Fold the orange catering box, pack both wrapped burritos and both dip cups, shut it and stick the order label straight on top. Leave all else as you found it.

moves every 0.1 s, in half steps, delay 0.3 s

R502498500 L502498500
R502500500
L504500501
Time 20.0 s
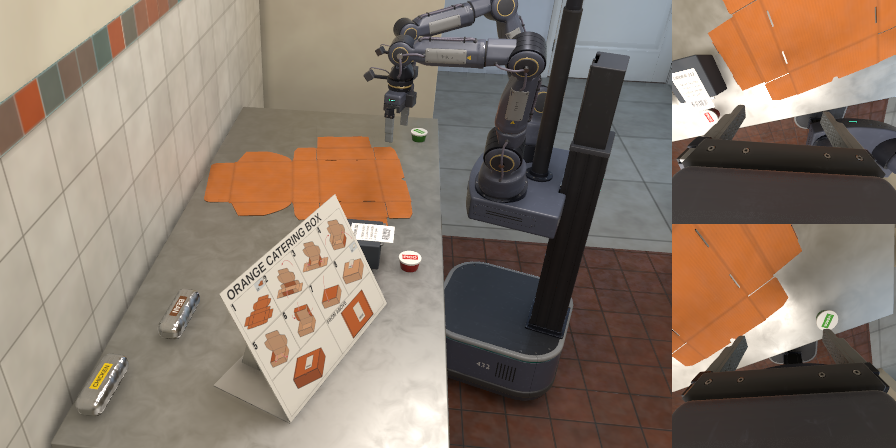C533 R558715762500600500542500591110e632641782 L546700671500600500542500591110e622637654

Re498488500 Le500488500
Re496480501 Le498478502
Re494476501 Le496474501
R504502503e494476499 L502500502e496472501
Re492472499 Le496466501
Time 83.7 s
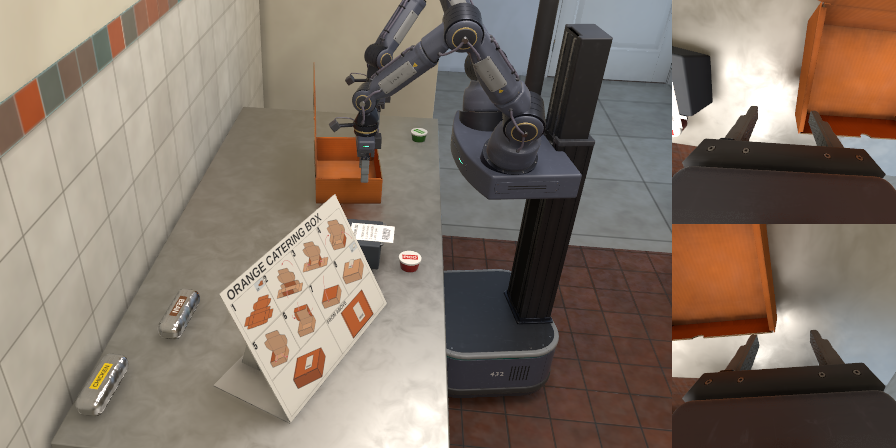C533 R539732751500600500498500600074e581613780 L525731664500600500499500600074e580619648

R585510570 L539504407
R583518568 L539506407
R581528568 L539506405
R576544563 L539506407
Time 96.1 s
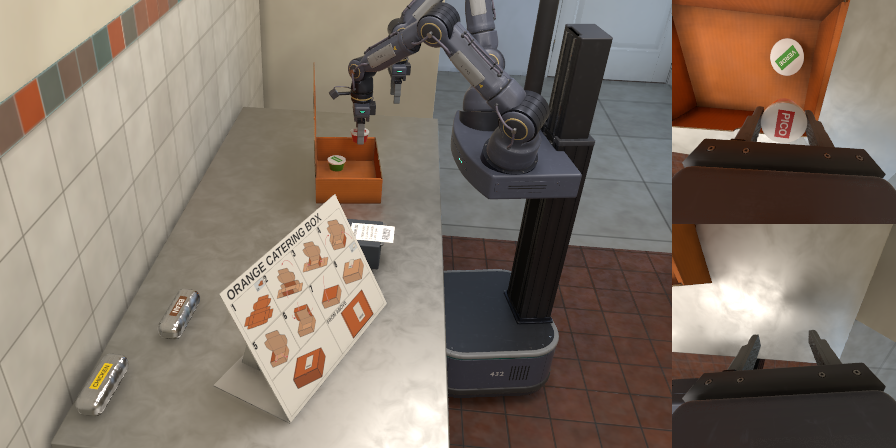C533 R556723788500600499494501600070e608607796 L523734729500600499498501600057e571629687

L504498499
hold
R503498496
hold
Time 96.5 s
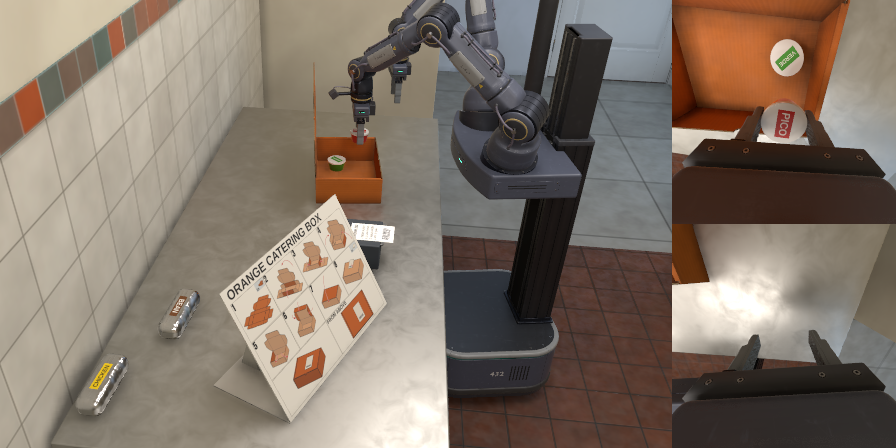C533 R556723788500600500494500600070e609607796 L523734729500600500498500600057e571629687

hold
hold
L500526498
L500554498
L501570496500500498500
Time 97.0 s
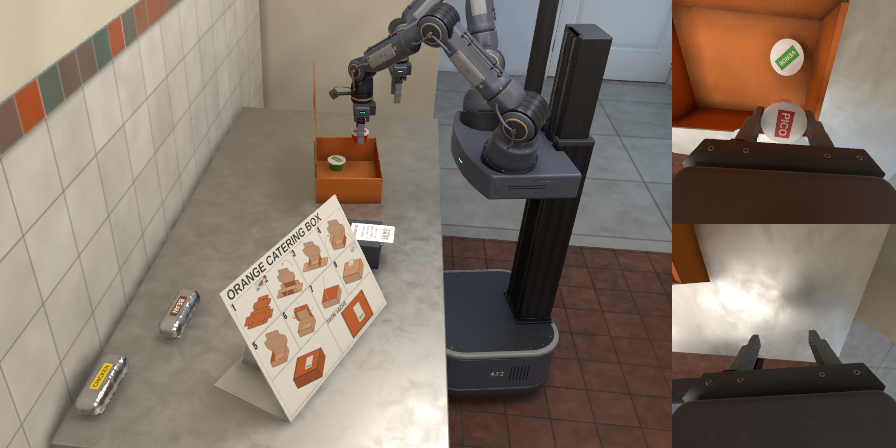C533 R556723788500600500494500600070e609607796 L523734729500600500498500600057e571629687

L503570496
L502564498
L502554498
L500544498
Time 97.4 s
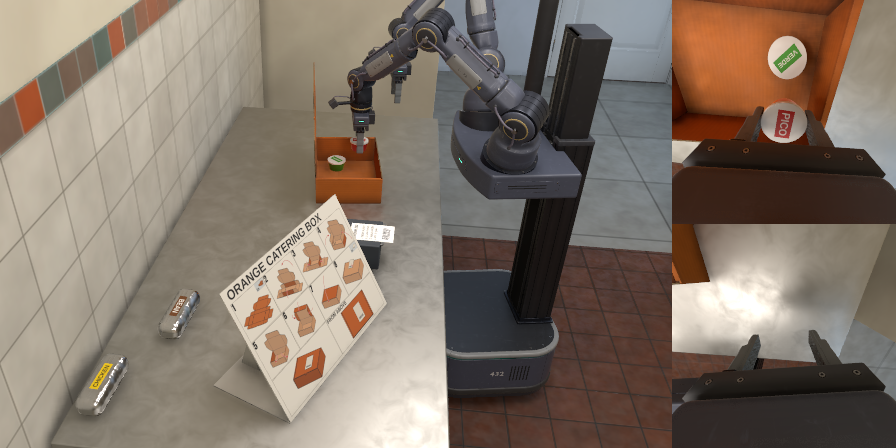C533 R556723788500600500494500600070e609607796 L523743729500600500498500600057e567634689

L500534498
L502516498
hold
hold
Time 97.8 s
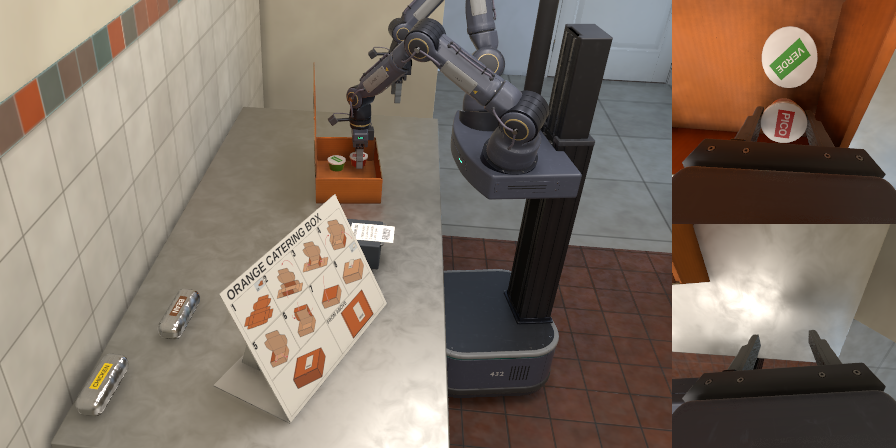C533 R556723788500600500494500600070e609607796 L523756729501600500498500600057e563641692

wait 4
L503498496
hold
hold
hold
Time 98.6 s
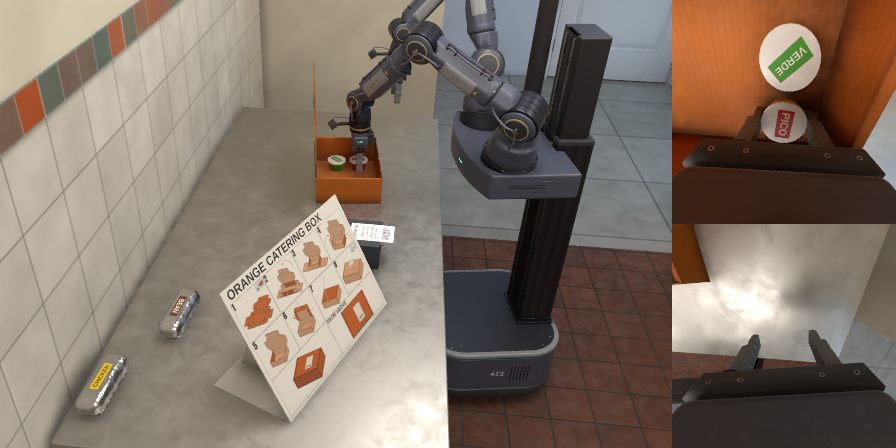C533 R556723788500600500494500600070e609607796 L523759729501600500498500600057e563643692

L500498498502500500513
hold
hold
hold
hold
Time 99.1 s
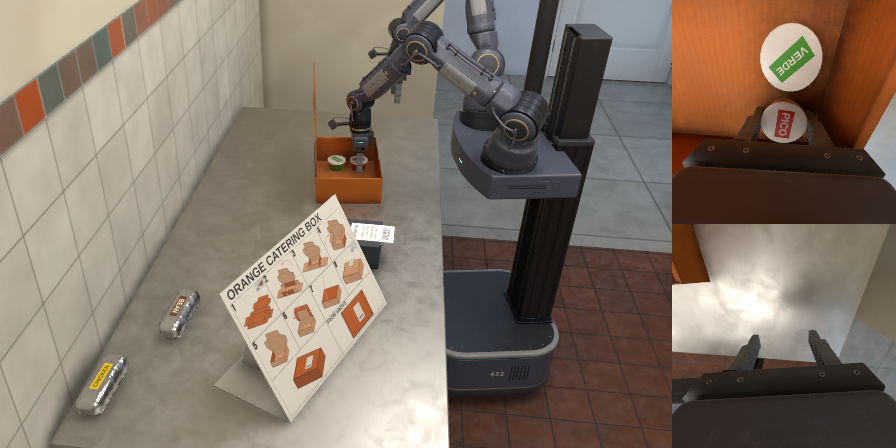C533 R556723788500600500494500600070e609607796 L523759729501600500498500600057e563643692

hold
L502476498
L502436498
L502408498
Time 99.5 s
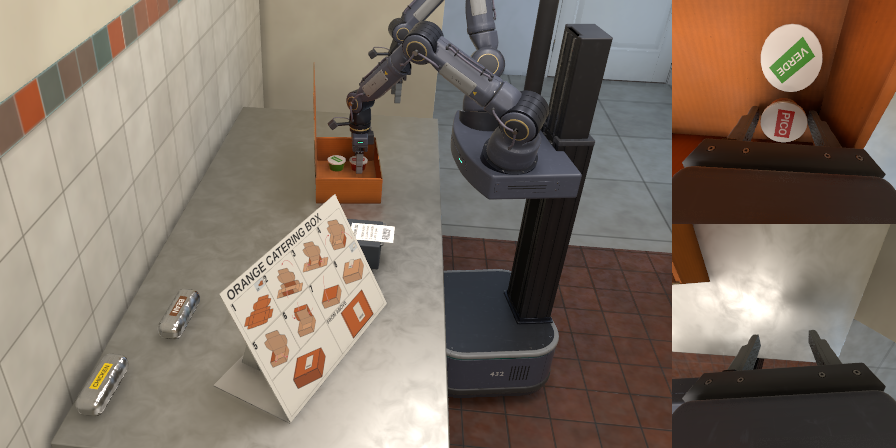C533 R556723788500600500494500600070e609607796 L523759729501600501498499600070e562643692

L502402498
L508406489
L516412472e532448458
L528430447e534448446
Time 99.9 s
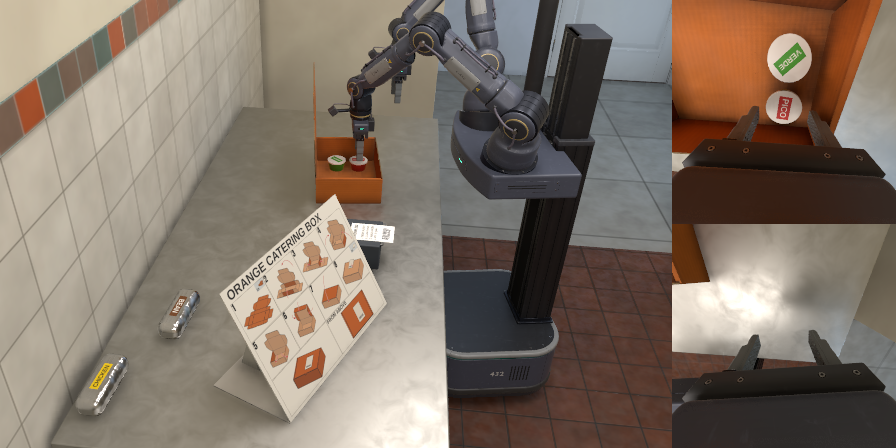C533 R556723788500600500494500600070e609607796 L523744729500600501498499600070e566636689

L536458426498498500500e534452442
L542476415498496500500
L544480413
L547480412500498500500
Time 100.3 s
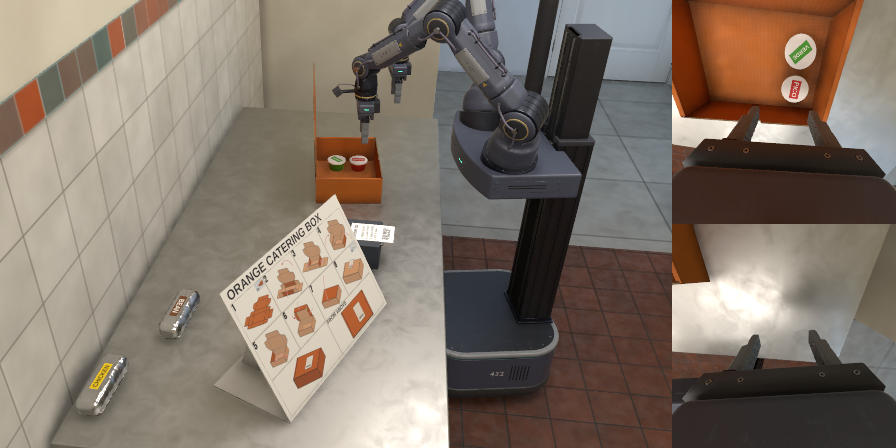C533 R556723788500600500494500600070e609607796 L527728721500600501498499600070e574624680

L544480413500498500500
L542482413
L544482413500498500500
L535486434
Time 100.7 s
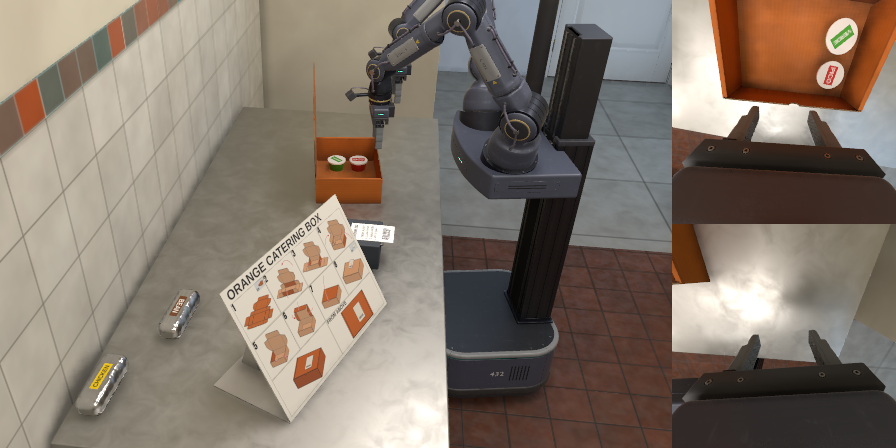C533 R556723788500600500494500600070e608607796 L537724702500600500496500600070e583615667

L519492466
hold
hold
hold
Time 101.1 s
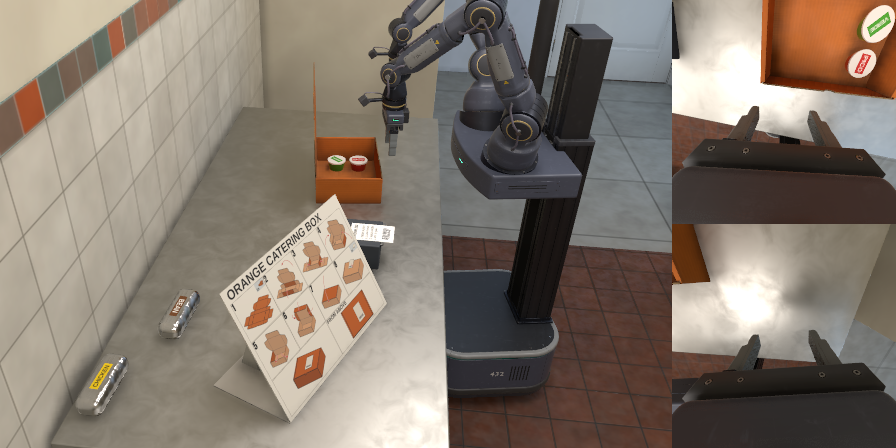C533 R556723788500600500494500600070e608607796 L544720687500600501495499600070e593609655

hold
hold
B501504497
B502512493
B503521487
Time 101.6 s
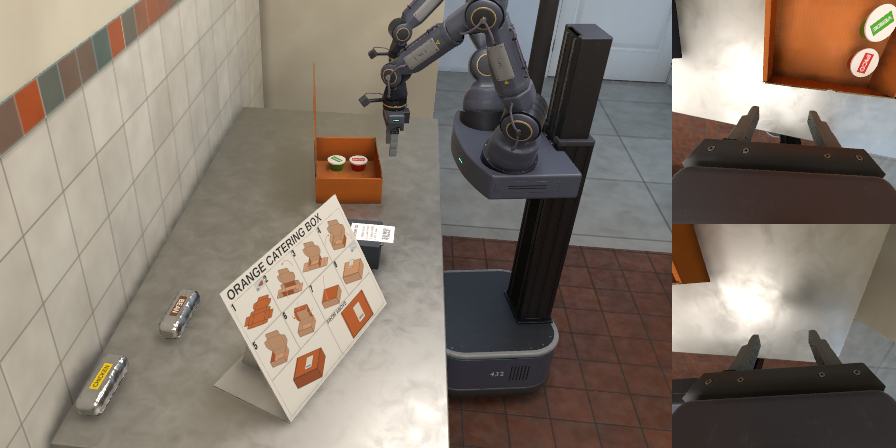C533 R556723788500600500494500600070e608607796 L544720686500600500495500600070e593609655

B505529482
B507536478
B508543473
B509549469
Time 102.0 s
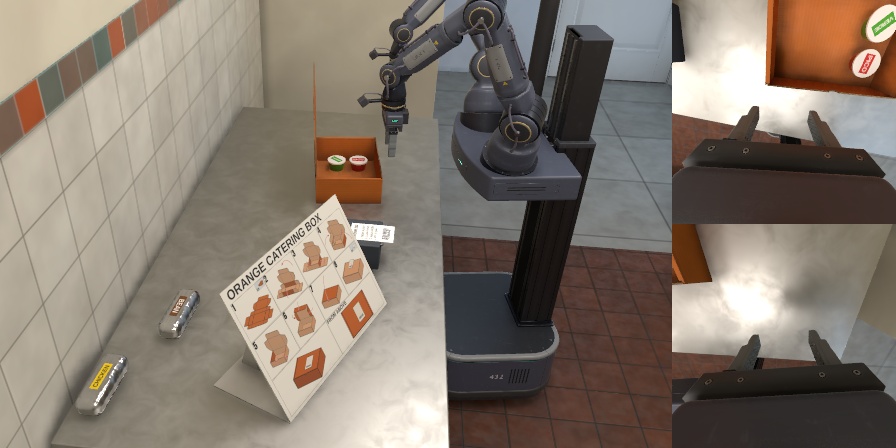C533 R557723785500600500496500600070e610607792 L543720684500600500497500600070e592609651

B511555465
B512560462
B512563461
B513567458
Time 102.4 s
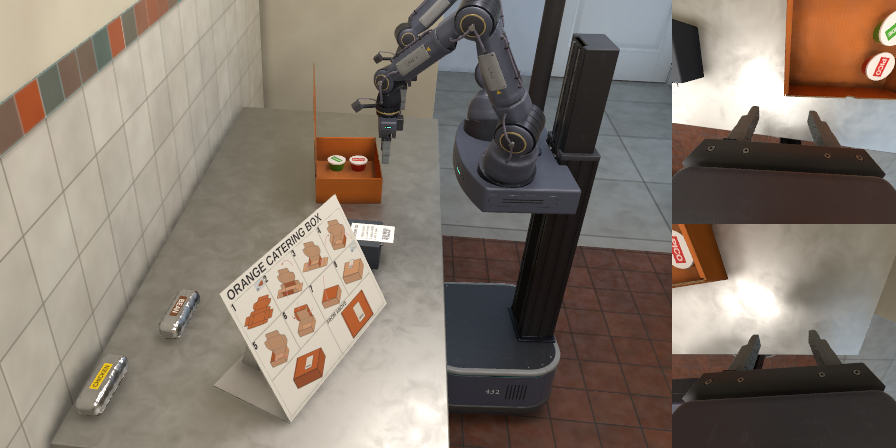C533 R560723773500600500504500600070e613607776 L539720674500600500504500600070e584609637

B514569456
B514569457
B515570456
B514568457
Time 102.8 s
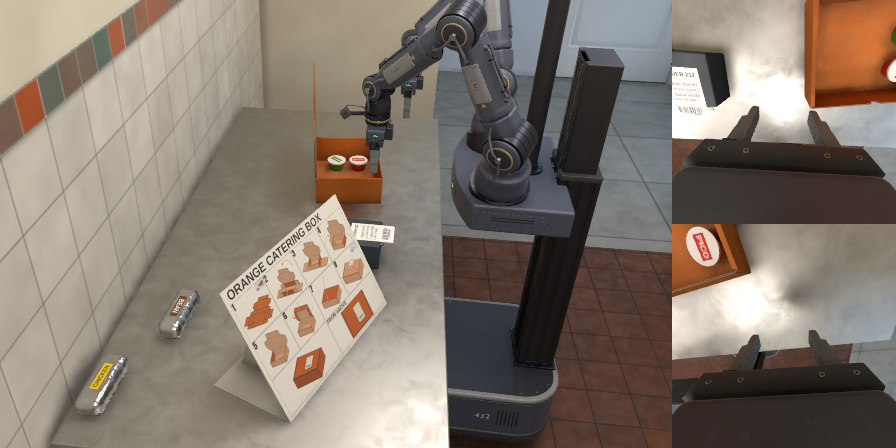C533 R563723755500600500516500599070e616607752 L530720659500600500517500599070e571609617

B513566458
B512562461
B512557464
B511553467
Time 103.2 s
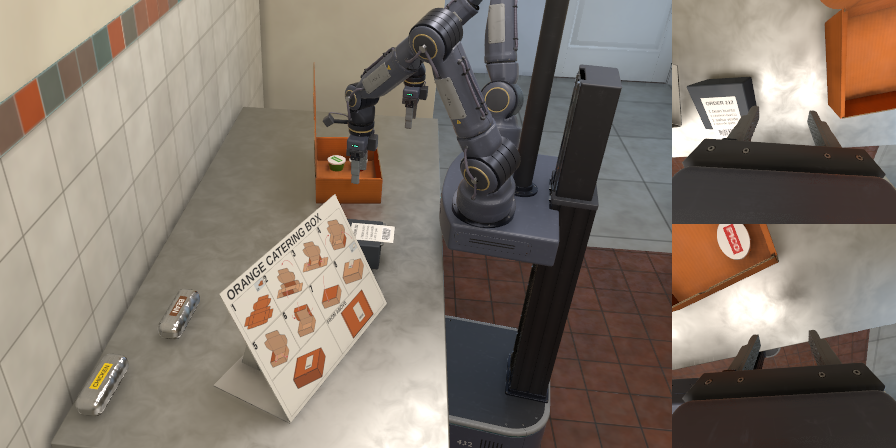C533 R564723735500600500529500596070e616607725 L518720644500600500529500596070e553609598

B509547471
B507539475
B506533479
B504525485
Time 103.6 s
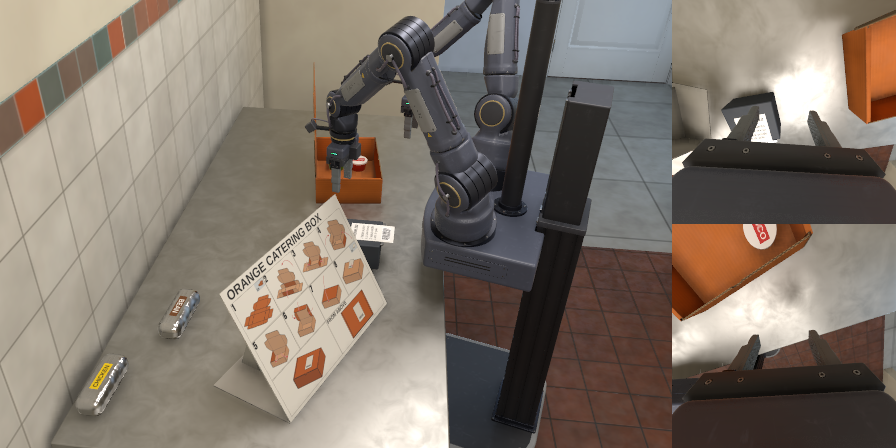C533 R562723718500600500539500592070e613607702 L507720633500600500540500592070e536609583

B503516490
B501508495
hold
hold
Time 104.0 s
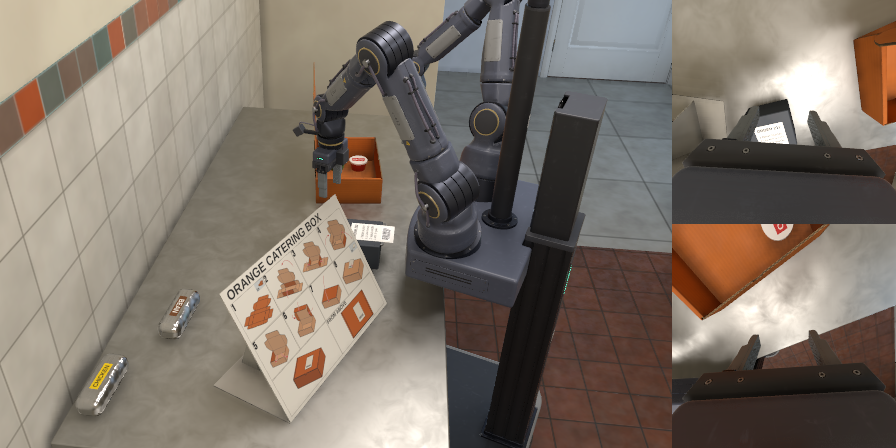C533 R560723708500600500545500589070e610607690 L500720627500600500545499589070e526609575

hold
hold
R532498504 L475504474500484500504
R563498511 L451508449500468500500
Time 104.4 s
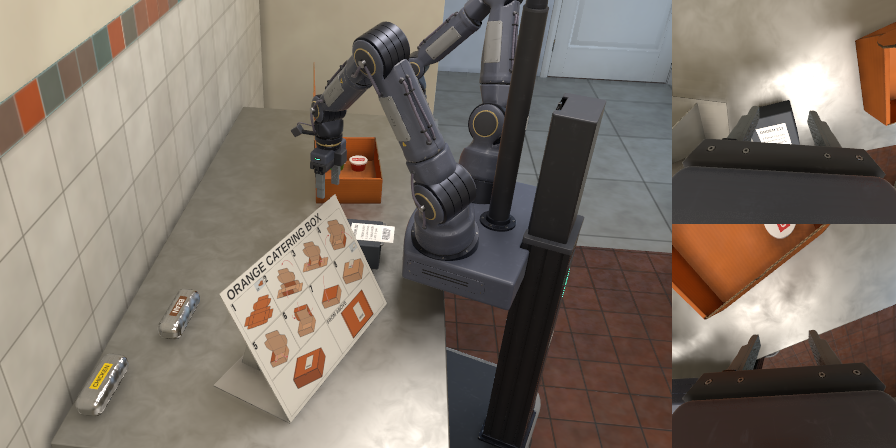C533 R561723707500600500546500589070e610607688 L499720626500600500546500589070e525609574

R577500511 L442510439500462500500
R571500510 L441510441500462500500
R546500506 L440510441500462500500
L442510439500462500500
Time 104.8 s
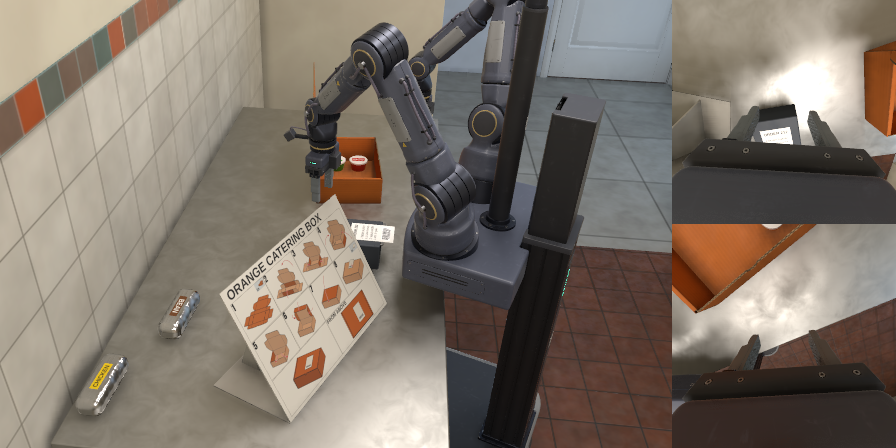C533 R567723709500600500546500589070e614606686 L494721621500600500536500593070e524609572

R502498500 L441510441500462502500
L441510441500462502500
L441510441500462500500
L443510442500464500500
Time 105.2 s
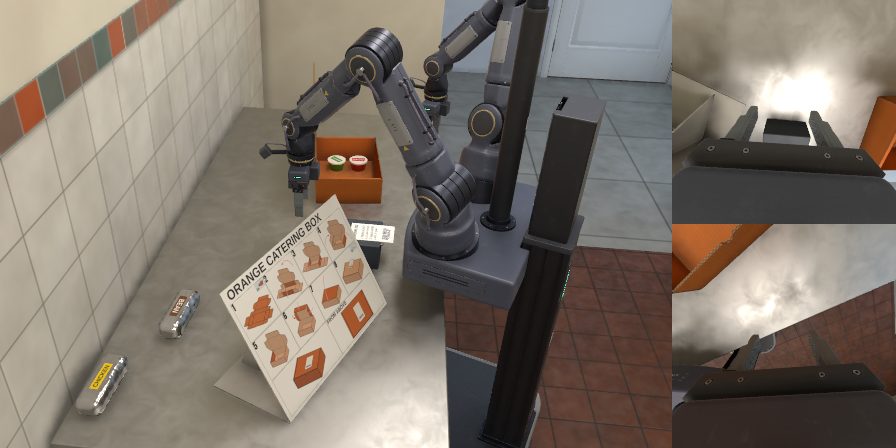C533 R577723710500600500546500589070e619605682 L481724609501600500507500600074e520611569

L443510442500464500500
L441510441500462502500
L441510441500462502500
L443510444500462500500
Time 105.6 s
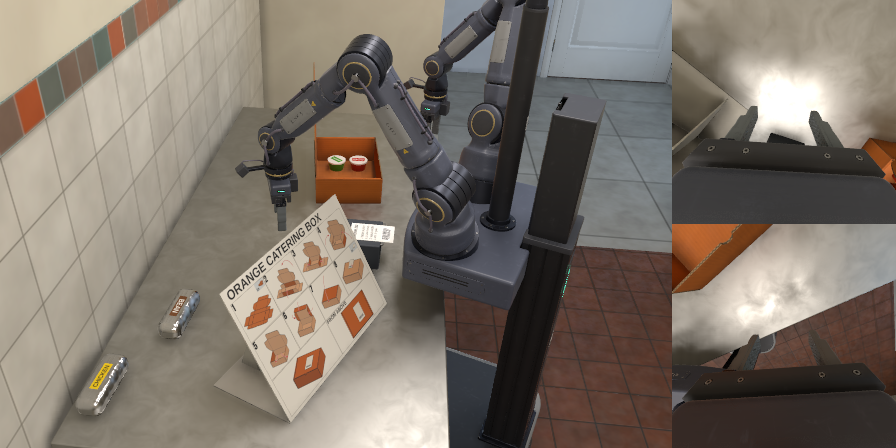C533 R577723711500600500546500589070e619605682 L468726596500600500479500598074e516613567

L443510444500462500500
L441510441500464500500
L441510441500464500500
L441510441500462502500
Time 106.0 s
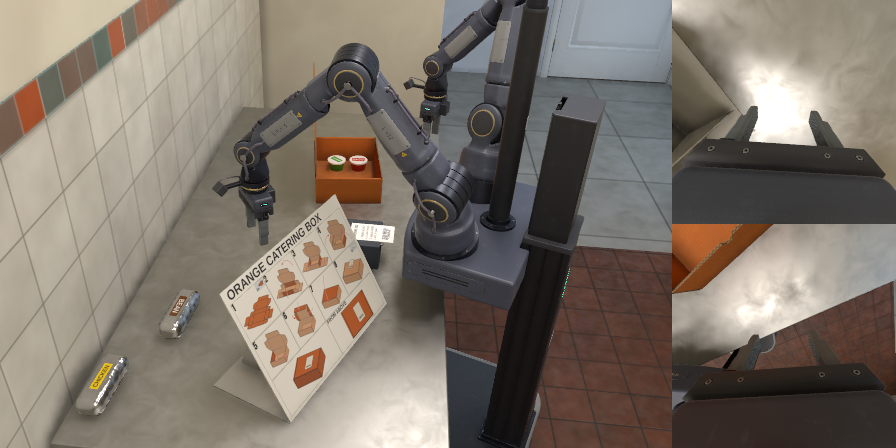C533 R577723711500600500546500589070e619605682 L455729584500600500452500588074e510618565

L443510444500462502500
L441510441500462500500
L441510443500462500500
L443512442500462502500
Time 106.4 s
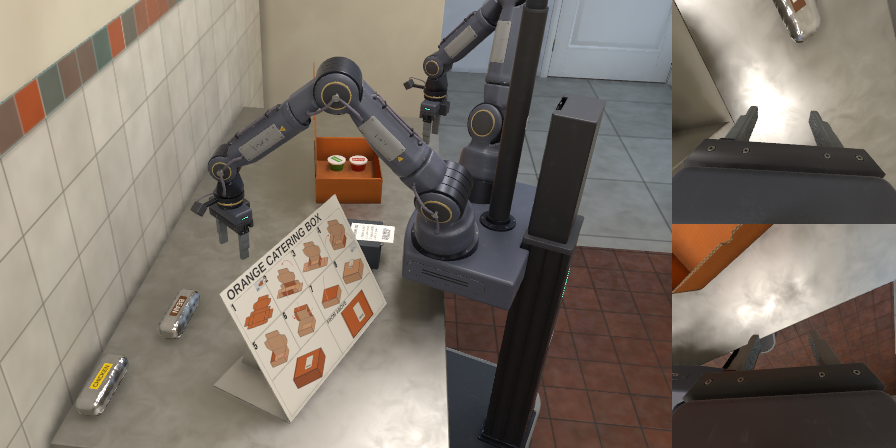C533 R577723711500600500546500589070e619605682 L442731571500600500430500571074e503624564

L445516444500464502500
L445522446500464500500
L447528448500462500500
L452530451500466502500
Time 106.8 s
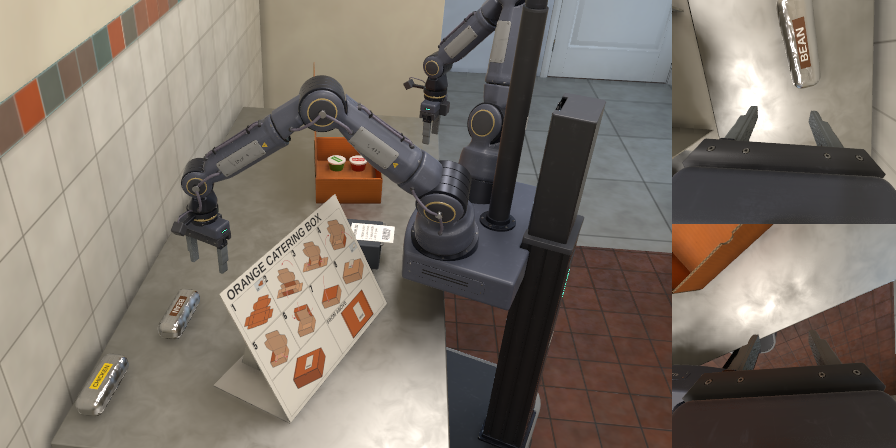C533 R577723711500600500546500589070e619605682 L429734559500600500412500548074e495633562

L472520470500478502500
L491506489
hold
hold
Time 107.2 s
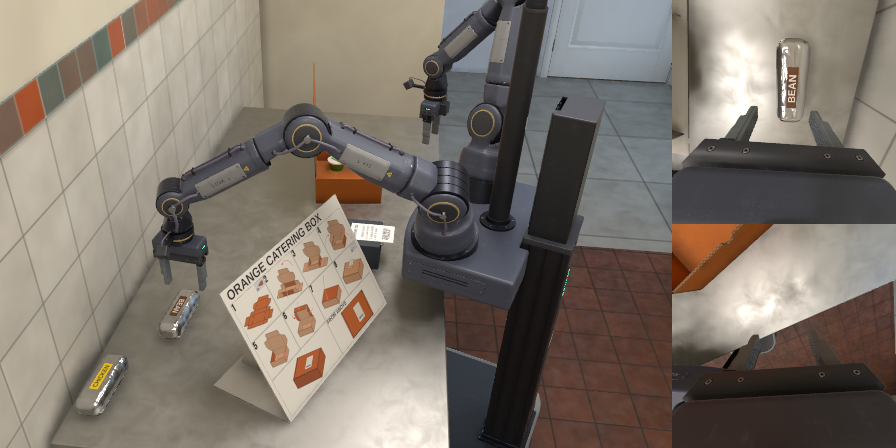C533 R577723710500600500546500589070e619605682 L417740547500600500403500522074e487647559

hold
hold
R502500500 L502498502
R504500503 L501498504
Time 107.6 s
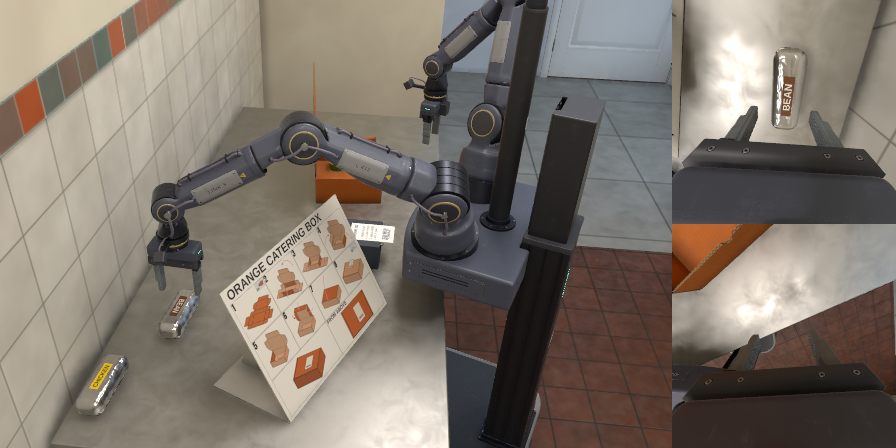C533 R577723710500600500546500589070e619605682 L415741546500600500402500519074e486649558

hold
R502500500
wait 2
L498522488
L491548479498498500500
L492564483
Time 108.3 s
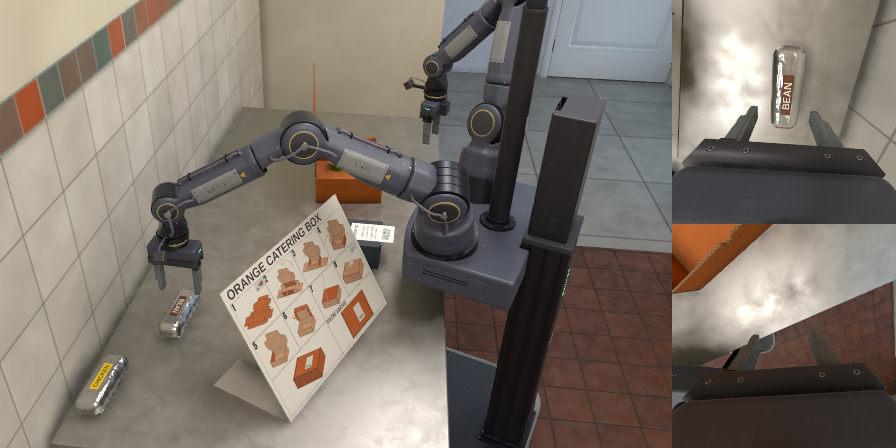C533 R577723711500600500546500589070e619605682 L415741547500600500402500519074e486649558

L499562494
L502550498
L502536498500500500500
L502518500
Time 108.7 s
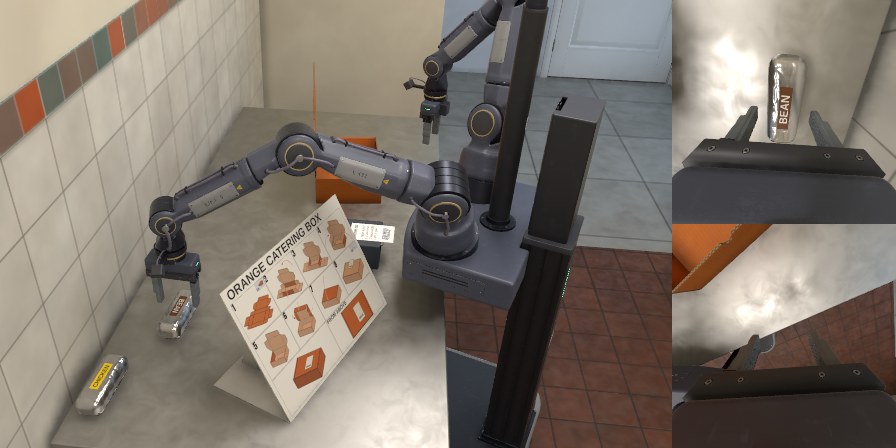C533 R577723711500600500546500589070e619605682 L414750544500600500402500518074e483657557

hold
hold
hold
L502498498500500500497
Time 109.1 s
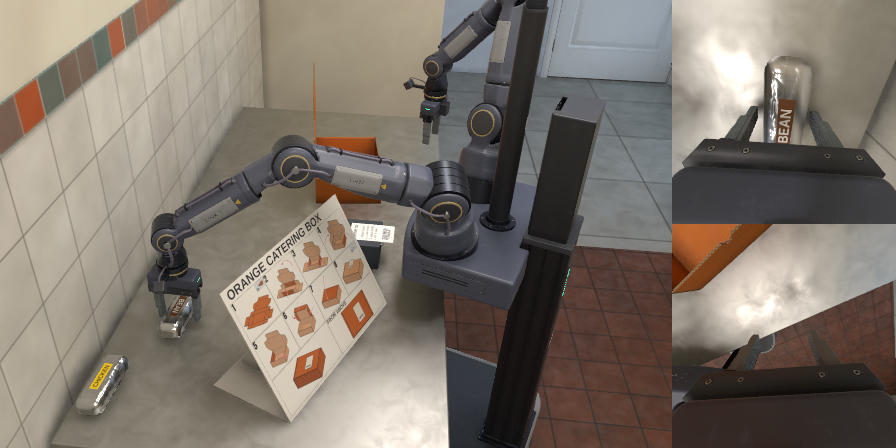C533 R577723711500600500546500589070e619605682 L414758543501600500402501518074e481662557

L502498498500500500497
L502498500
L502498500500500500497
L502498500
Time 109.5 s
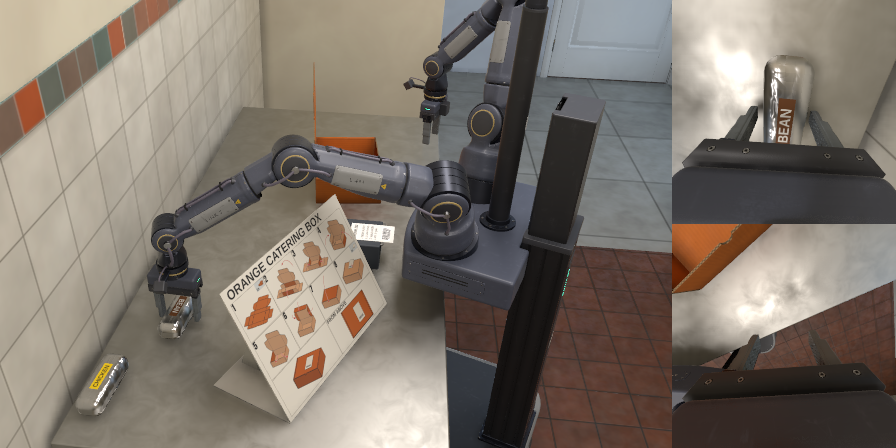C533 R577723711500600500546500589070e619605682 L414758543500600500402501518074e481662557

L502498500500500500497
hold
L502498500500500500497
hold
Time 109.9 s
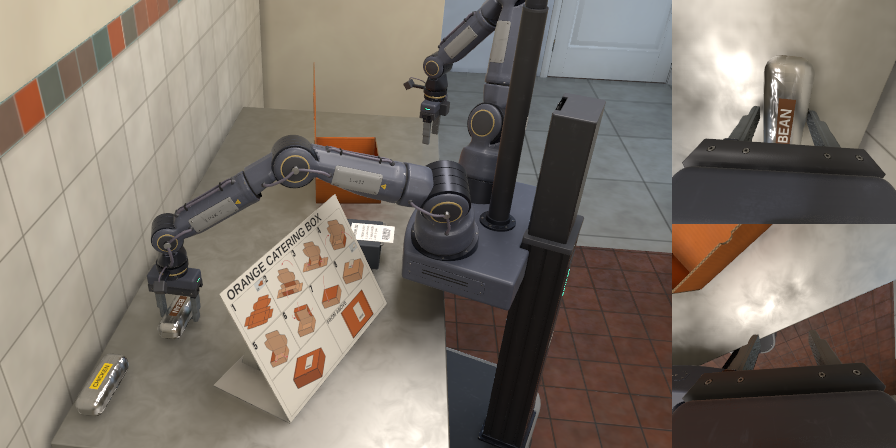C533 R577723711500600500546500589070e619605682 L414758543501600500402501518065e481662557

L502498500500500502497
hold
L502498500500500500497
hold
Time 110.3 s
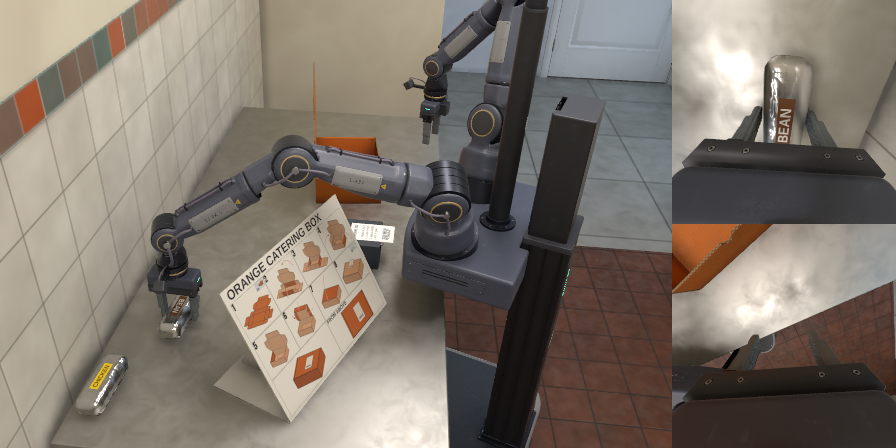C533 R577723711500600500546500589070e619605682 L414758543501600500402501518059e481662557

L502498498500500500497
hold
L502498498500500500497
L502490498500500500497
L502452500500500500497
L502410502500500500497
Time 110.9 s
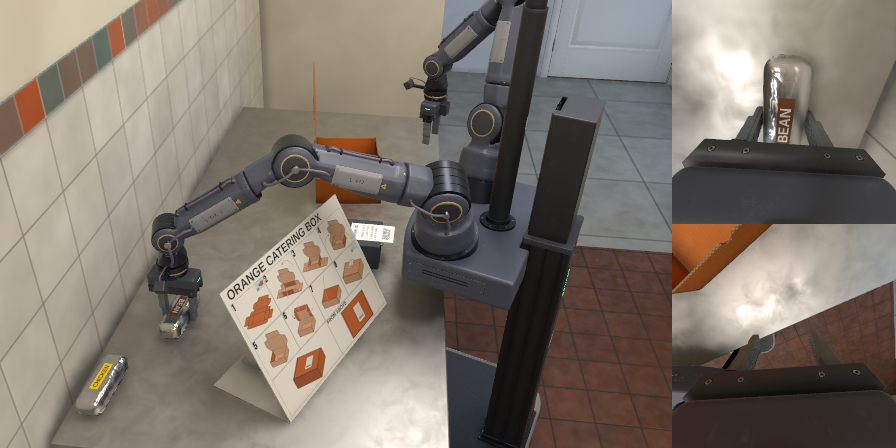C533 R577723711500600500546500589070e619605682 L414758543500600500402500518056e481662557

L511388510500504502497
L527398522500508500497
L549424543500512500497
L568456560500518500497
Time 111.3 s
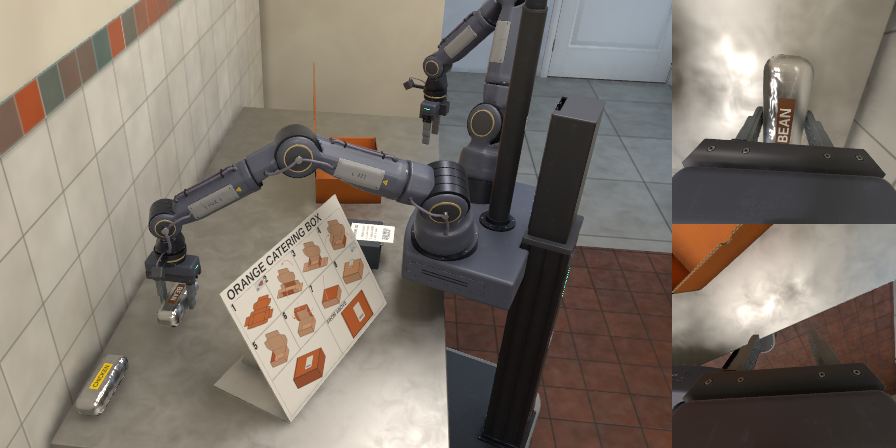C533 R577723711500600500546500589070e619605682 L414747543500600499402500518056e483656557

L577476569500520500497
L581488574500522500497
L583494574500522498497
L583494572500522498497
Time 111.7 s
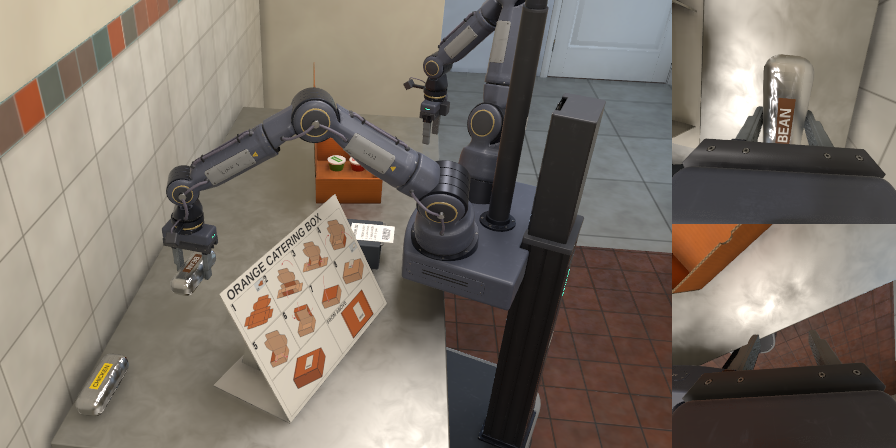C533 R577723711500600500546500589070e619605682 L425733554500600500404500529056e492638561

L581494572500522500497
L581494572500522500497
L581494572500522500497
L579496570500522500497
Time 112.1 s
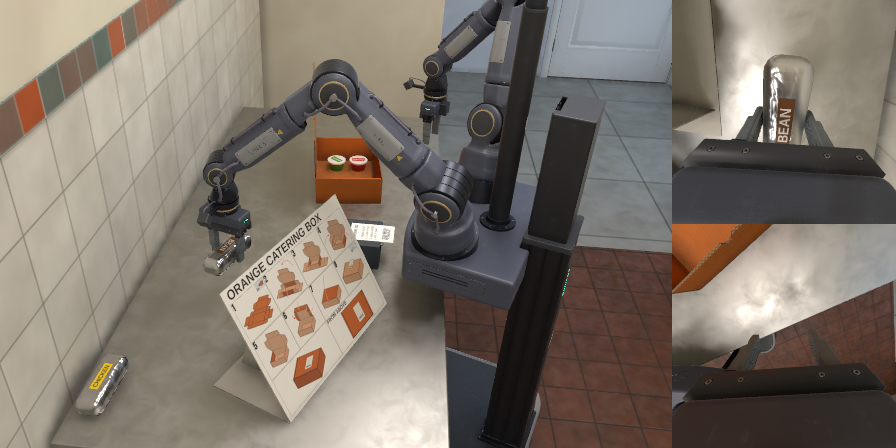C533 R577723711500600500546500589070e619605682 L443732570500600499410500544056e502625566

L579496570500522498497
L581494572500522498497
L581494572500520500497
L579496572502520500497
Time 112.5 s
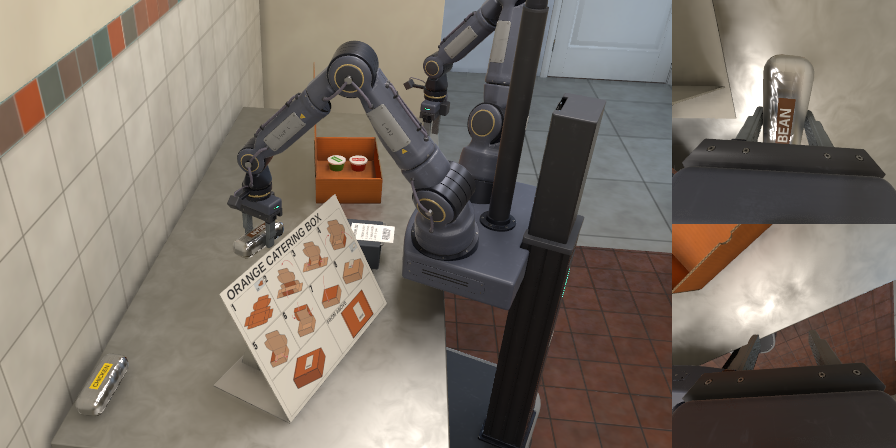C533 R577723711500600500546500589070e619605682 L460732585500600499419500559056e511617571

L581496572502522498497
L581496570500522498497
L581494572500522500497
L581494572500522500497
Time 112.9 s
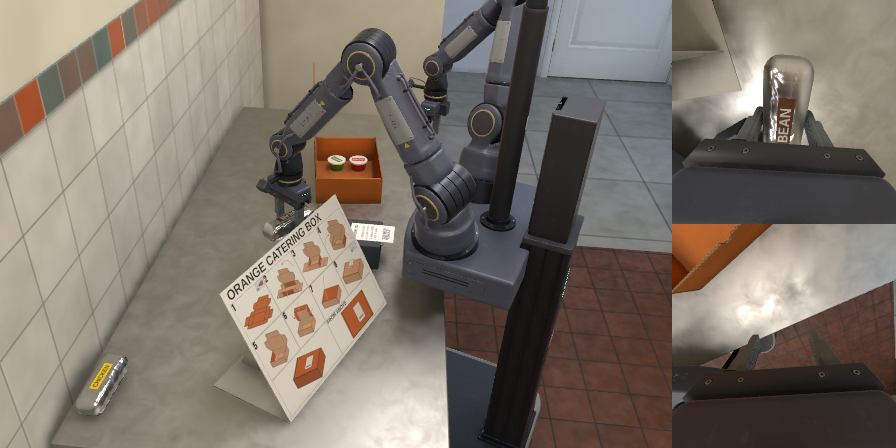C533 R577723711500600500546500589070e619605682 L477732601500600500429500571056e519612576

L581496572500522500497
L579496570500522500497
L577496571500522498497e524500534
L572496575502522498497e521504535
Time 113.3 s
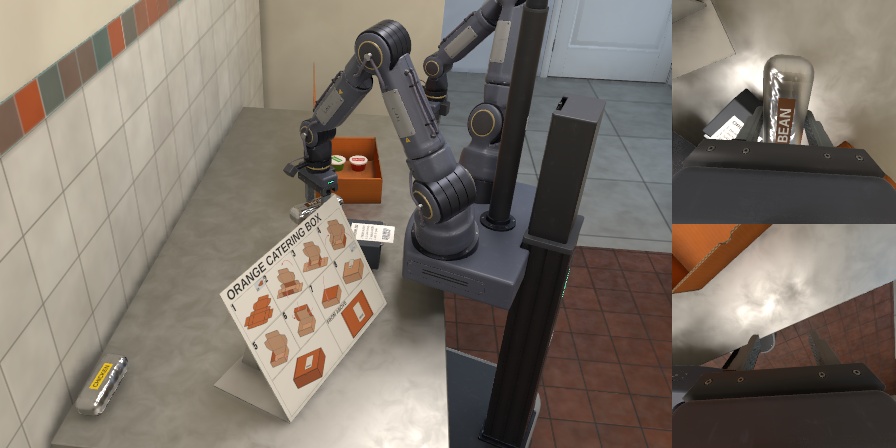C533 R577723711500600500546500589070e619605682 L494731617500600499442500582056e526610582

L561498585502524500497e520510547
L548498593500524500500e515518555
L529500597500524500497
L514502601502522500497
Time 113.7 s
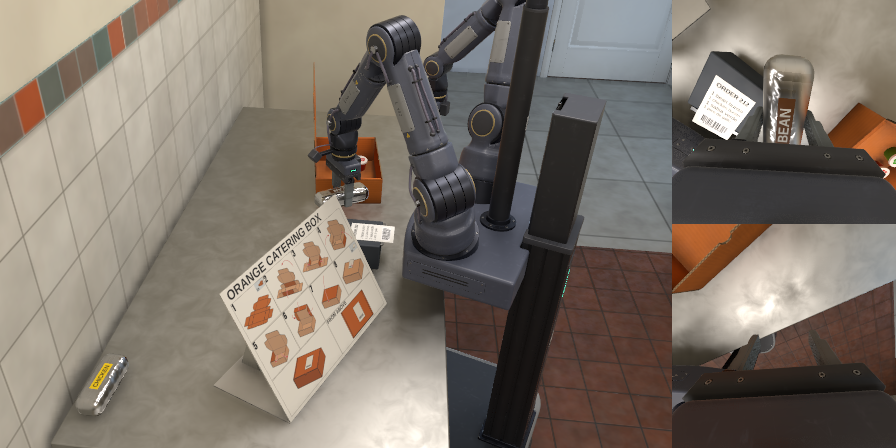C533 R577723711500600500546500589070e619605682 L510731634500600500457500590056e532610591

L504502604502522500497
L500502603500522500500
L498502605500522500500
L498502605502522500500
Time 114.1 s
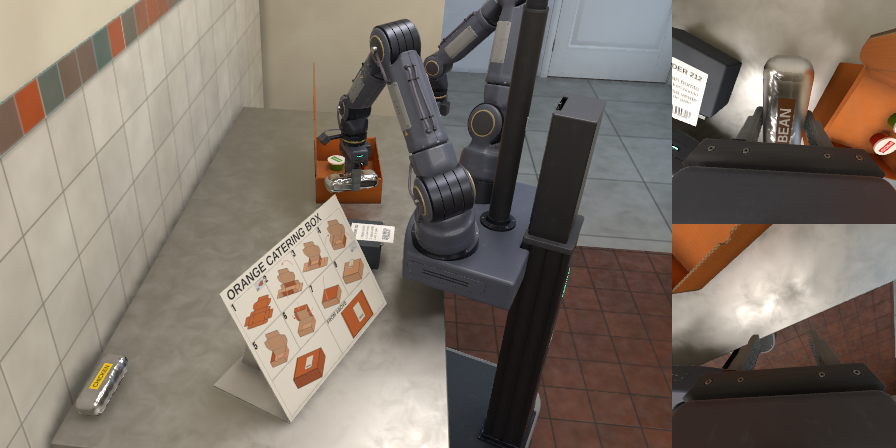C533 R577723711500600500546500589070e619605682 L516732656500600499473501596056e534615604

L498502603502522500500
L499502595502520500500
L498500558502512500500
hold
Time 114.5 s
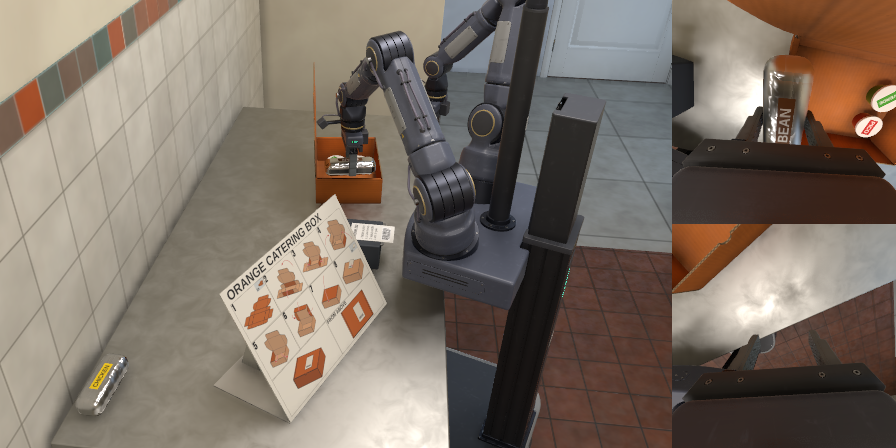C533 R577723711500600500546500589070e619605682 L515733679500600499490501600056e533626617

L498496498502500500497
L499496496502500500497
L500496498502500500497
L500496498500500500497
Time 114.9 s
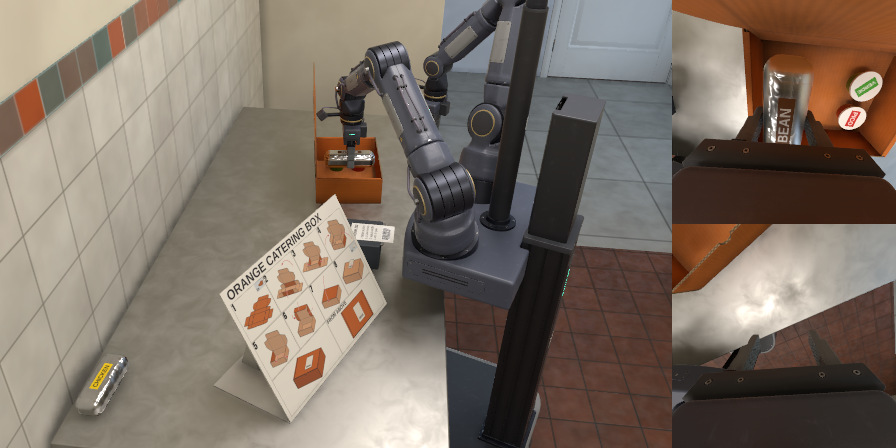C533 R577723711500600500546500589070e619605682 L515734690500600499498501600056e533634625

L500496498500500500497
L500496498500500500497
L501496496500498500497
L501496496500498500497
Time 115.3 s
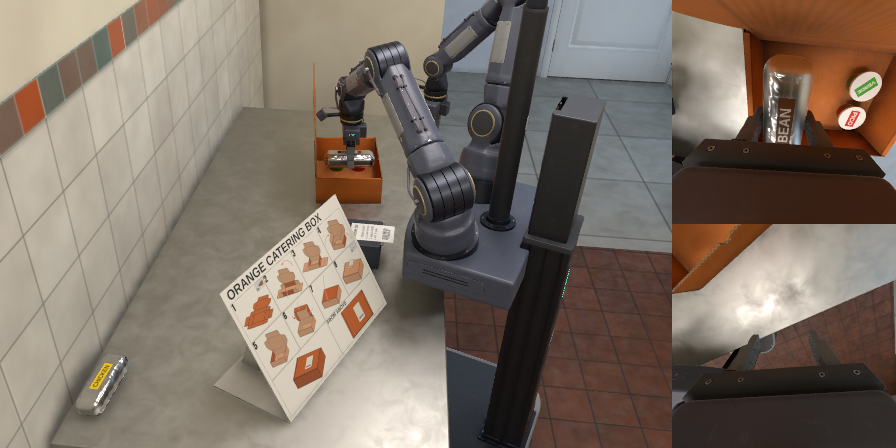C533 R577723711500600500546500589070e619605682 L515734690500600499498501600056e533634625

L500496498500500500497
hold
L502502498
L500524498502502502500
